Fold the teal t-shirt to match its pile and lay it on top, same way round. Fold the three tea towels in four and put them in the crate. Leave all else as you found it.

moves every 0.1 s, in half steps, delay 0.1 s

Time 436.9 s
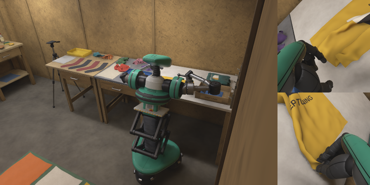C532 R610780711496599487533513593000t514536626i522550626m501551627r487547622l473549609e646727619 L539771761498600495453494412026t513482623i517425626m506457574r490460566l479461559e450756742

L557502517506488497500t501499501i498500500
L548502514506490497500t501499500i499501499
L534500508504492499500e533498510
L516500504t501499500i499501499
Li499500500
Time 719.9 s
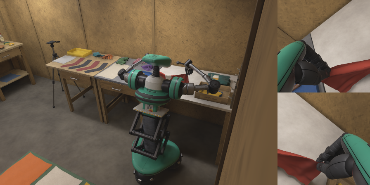C532 R609743721500599515541486590000t516540625i522551626m504547625r488547622l472549610e646727625 L532742761513599508450514414000t513458625i520452625m504447627r488453621l472451609e442745741

hold
R500498500
hold
hold
hold
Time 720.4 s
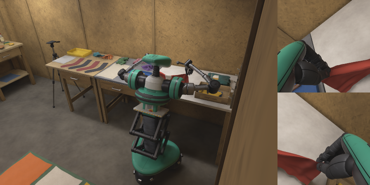C532 R609743721500599515541486590000t516540625i522551626m504547625r488547622l472549610e646727625 L532742761513599508450514415000t513458625i520452625m504447627r488453621l472451609e442745741

hold
hold
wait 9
R506496511499500501500 L506496511
R516492527 L513492527
R526488545497500503500 L524486547499500501500
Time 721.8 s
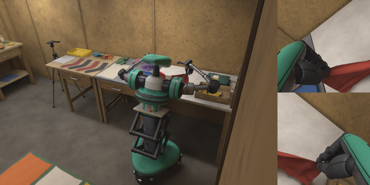C532 R610742724499599515541487590000t516540625i522551626m504547625r488547622l472549610e646727628 L534741763513599508450514415000t513458625i520452625m504447627r488453621l472451609e444745742

R531486559497500503500e499496544 L531484559496500501500
R534486565496500501500e496492552 L536484564496500501500
R534488565496500501500 L534486565496500501500
R534492565496500501500 L534490565497500503500
R534494565496500504500 L534492565497500503500
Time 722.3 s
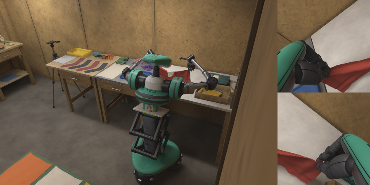C532 R618739740497599510541492591000t516540625i522551626m504548625r488547622l472549610e644726641 L542738779510599504449509414000t513458625i520452625m504447627r488453621l472451609e456743747

R537496565494500503500 L534496565494500503500e544480513
R537496565494500503500 L534496568494498503500
R536496566494500503500 L534496568494498503500
R536500566494502503500 L536498566494500503500
R536502566493502501500 L536500566493500504500
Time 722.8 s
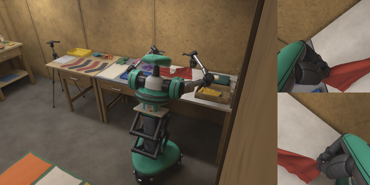C532 R627738756494600504542499591000t516540624i522551626m504548625r488547622l472549610e639725656 L551737796507600498449501414000t513458625i520452625m504447627r488453621l472451609e469738750

R533506564492500503500 L534504565493500504500
R527508552493500504500 L528506554494500503500
R520510540494500503500e476486535 L520508540497498503500
R511504520e487490518 L509504520499498501500
L503500506
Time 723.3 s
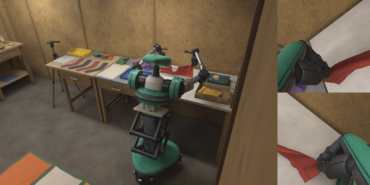C532 R633740768491600497541506591000t516540624i522551626m504548625r488547622l472549610e633722668 L557739808503600492450495414000t513458625i520452625m504447627r488453621l472451609e481732750

hold
hold
R500500500
hold
hold
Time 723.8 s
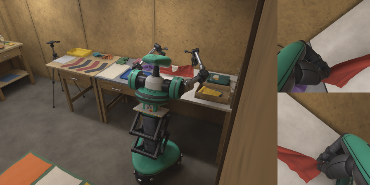C532 R633740768491600498542506591000t516540624i522551626m504548625r488547622l472549610e633722668 L557739808504600492450495414000t513458625i520452625m504447627r488453621l472451609e481732750

hold
hold
R496508493 L496508493
R491520483 L490518484
R486530472501500499500 L483530472
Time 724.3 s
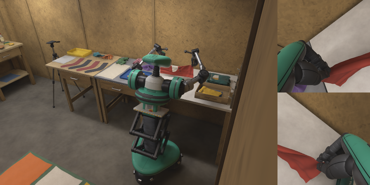C532 R633742767491600498542506591000t516540624i522551626m504548625r488547622l472549610e634723666 L556741806504600492450495414000t513458625i520452625m504447627r488453621l472451609e479734750

R480534463504500499500 L479534462
R477536455504500499500 L477536455503502500500
R473532451506500497500 L474534452506502497500
R474530449507500496500 L473532451507500496500
R473532451508500497500 L472532449508500494500e438528486
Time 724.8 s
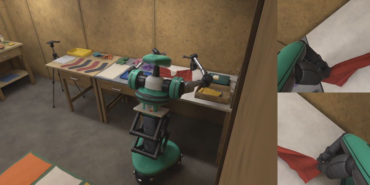C532 R627751756494600503542500591000t516540624i522551626m504548625r488547622l472549610e641730653 L550750796505600497449500414000t513458625i520452625m504447627r488453621l472451609e466744748

R473532451508500497500 L474532449508500494500
R474534449510500496500 L474534449508500494500
R476536451511500494500e514510441 L474536452510500493500
R476538453511500494500e511508441 L474538455510500493500
R476540456510500496500 L476542456508500494500
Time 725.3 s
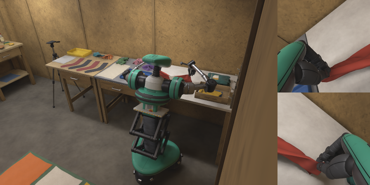C532 R621760744499599513542489590000t516540624i522551626m504548625r488547622l472549610e645734638 L544759784511599506450511414000t513458625i520452625m504447627r488453621l472451609e450751743

R477542458510500496500 L477542458508500494500
R479546459510500496500 L477544458511500494500
R479546459511500494500 L479544459511502494500
R479546459511500494500 L479546459510502493500
R479546459510500496500 L479546459508500494500
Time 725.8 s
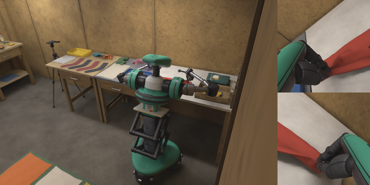C532 R615771734503597523541478589000t516540624i522551626m504547625r488547622l472549610e645737625 L539770773517597515450522416000t513458625i520452625m504447627r488453621l472451609e436753734

R479546459510500496500 L477546458508500494500
R480546460510500496500 L479544459510500496500
R483538466510500496500 L482536468508500494500
R487526476 L487526476506500497500
R493514487503500497500 L494516489
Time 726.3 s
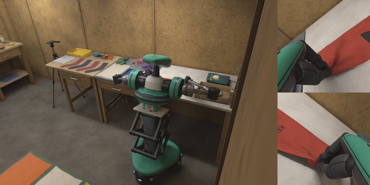C532 R611781725506595531540469586000t516540624i522551626m504547625r488547622l472549610e644739616 L534780765521595523452530418000t513458625i520452625m504447627r488453621l472451609e426752727

R499506496 L499506496500500500500
R503502500500500500500
hold
R500498500
L500500500
Rt503532485 Lt506468484m501511494
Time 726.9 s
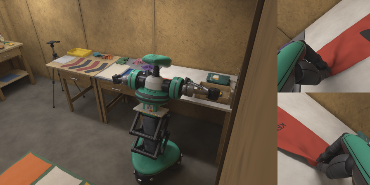C532 R611782725506595531540469586000t516540624i522551626m504547625r488547622l472549610e644739615 L534781764521595523452530418000t513458625i520452625m504447627r488453621l472451609e426752727

R499500496499500501500t502521490i498488495m501500498r499506500l499505500 L499500499t504479490i500507497m500505496r499495501l499495501
R497500494496500501500t500501497i499505499m500511500r499517502l499512501 L497500497499500501500t502500497i501491500m499492499r500490501l499486501
R494500492493500501500t499486500i499515501m500516501r500519501l499520501 L496500493494500503500t501515500i501481500m499488499r499478502l500479501
R493500490492500503500t499483500i498517499m500520501r500517499l500515500 L497500492492500506500t501520501i500482500m500488499r500484500
R493500487490500504500t500483501i499516499r501510499l501507499 L496500490490500507500t501517502m500489500l501491499
R493500487489500506500t500493501i499507499m500507500r500504499l502505499 L494500492490500507500r501496498l501496499
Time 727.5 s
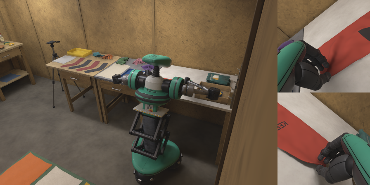C532 R610782723505596527540474588022t515528624i521565626m504566625r487567622l471568610e644738616 L533781763519596519451526417022t515472624i521434625m504435625r487433623l472431610e427752727

R491500486489500506500i500501500m500501500 L494502492490500504500t500501500i500498500m500497500
R493498487490500504500t500501500 L494502492490500504500
R494498489492500503500l500501500 L496500493493500504500r500499500
R496500493494500503500 L497500494494500503500
hold
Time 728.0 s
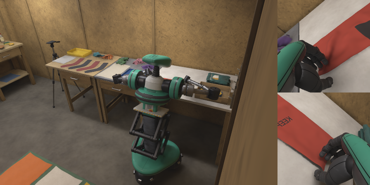C532 R608782719501598518541483590029t515525624i521569625m504569625r487569622l473571609e645737616 L532781761515598511450517415029t515475625i521431625m504431625r488431621l472429609e427752728

R499500499499500501500
hold
L500498500
R500496500t500497500i500503500m500503500r500504500l500503500 L500496500t500503500i500498500m500498500r500498500l500498500
R500480500t500491500i500509500m500509500r500509500l500509500 L496482499t500508500i500492500m500492500r500492500l500492500e499484504
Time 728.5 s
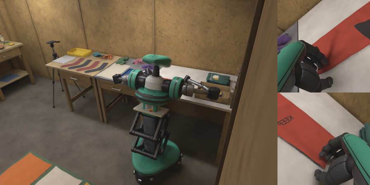C532 R608782719500599517541484590029t515525624i521569625m504569625r487569622l473571610e645737616 L532782760515598510450516415029t515475625i521431625m504431625r488430621l472429609e427752728

R500462500t500486500i500514500m500514500r501512500l500514500 L490464496t500511500i500489500m500489500r500489500l501491500
R500448500m500511500r500511500 L484448496l501493500
R499446501500498500500 L482440496l500495500
R496456507499492499500r500503500e503484508 L480446500500504503500
R493470513497486497500 L482456501501506504500
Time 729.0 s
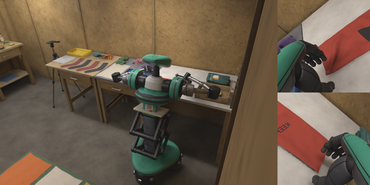C532 R608772719500599517540484590057t515511624i521583625m504583625r487583622l472586610e645735617 L529771760515598511450517415051t515486625i521420625m504420625r488420621l473418609e425745728

R489478523494478497500 L482466504503510506500
R486482528494470497500 L482472504503514506500
R483484534494464497500 L482474507503516506500
R482488535494462497500 L482476507503516506500
R480490537494462497500 L480476506501516504500
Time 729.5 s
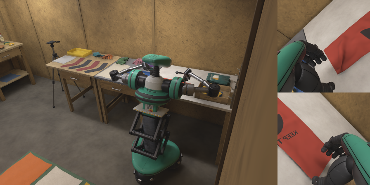C532 R604767725500599512517488598057t515510624i521583625m504583625r488583622l473586610e646734625 L524763761511599512440516421051t515486625i521420625m504420625r488419621l472417609e420738725

R479492535496464496500 L482476504501514501500
R480496534497466497500 L482474504501514501500
R482498530499468499500 L483474503500512500500
R483500531499470499500 L484474504500512500500
R480500531497470500500e496498538 L484474504501512499500
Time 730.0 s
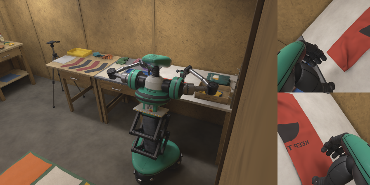C532 R599766734499600508486492599057t515510624i521583625m504583625r488583622l473586610e645736634 L519757762510599511431515429051t515486625i521420625m504420625r488419621l472417609e415730720

R479500533497470500500 L483474503501512499500
R479498533497470500500 L483476503501512499500
R477500531499470499500 L484476501500512497500
R477500531500470500500 L486476503499510499500
R477500531500470500500 L486476503500510500500
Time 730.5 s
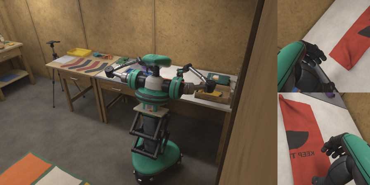C532 R594767742499600505460495592057t515510624i521583625m504583625r488583622l473586610e643736646 L515751762513599511424517438051t515486625i521420625m504420625r488419621l472417609e411722714

R479500530497470500500 L487478501500510500500
R479502530499470499500 L486478503500510500500
R477504528499470499500 L487480501500510500500
R477508528499470499500 L490480501501510499500
R476510527499470499500 L490480501500510497500
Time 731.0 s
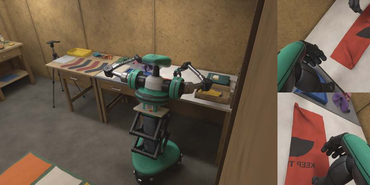C532 R588767749498600502437497578057t515510624i521583625m504583625r488583622l473586610e638738657 L512745763513599510418517445051t515486625i521420625m504420625r488419621l472417609e410719711

R476512527499470499500 L490480501499510499500
R476514527499470499500 L490482501500510500500
R476518527499470499500 L492484500500510500500
R476520524500472497500 L492484500500508500500
R480516520500476497500e477498534 L493486501500506500500
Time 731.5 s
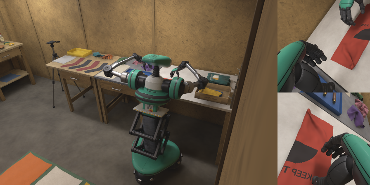C532 R582771756499600500419500558057t515510624i521583625m504583625r488583622l473586610e631740669 L510741763515598509414518452051t515486625i521420625m504420625r488419621l472417609e409718709

R486512514499482499500 L496490501500506500500
R492506509
hold
hold
R501498499
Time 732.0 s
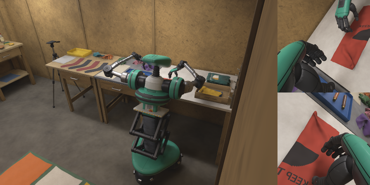C532 R579773759500600499413501549057t515510624i521583625m504583625r488583622l473586610e628740672 L509739764515598509413518455051t515486625i521420625m504420625r488419621l472417609e409719710

hold
hold
R504512496
R508526491 L499498499
R513536490501500499500
R511536491
